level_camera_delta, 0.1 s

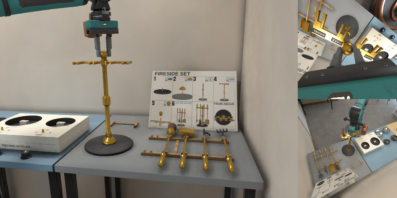R -173 48 976, 0 100 0, -85 0 -53, 31. Base. Camera 425, 0 23 97, 100 2 0

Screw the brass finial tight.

R500499501500568499496 B500500500
